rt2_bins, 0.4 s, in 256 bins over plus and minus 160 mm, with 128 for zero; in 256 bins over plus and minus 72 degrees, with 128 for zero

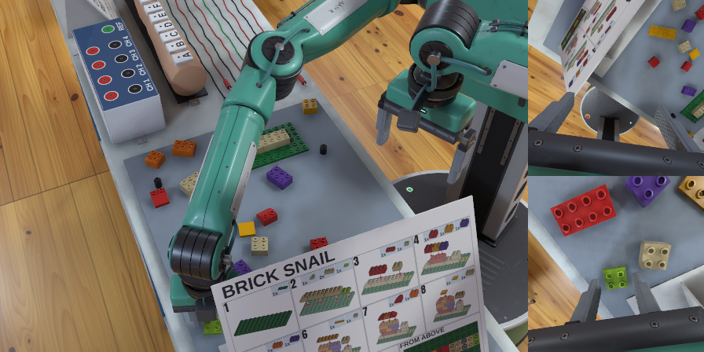R 809 -135 38, -1 -1 -100, -69 72 0, 43. L 522 49 348, 1 0 -100, 0 -100 0, 110. Base. Camera 1126 306 1020, -48 -45 -75, -66 75 -3

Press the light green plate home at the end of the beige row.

0 128 128 122 128 128 128 249 128 128 128 128 128 128 0 128 128 128
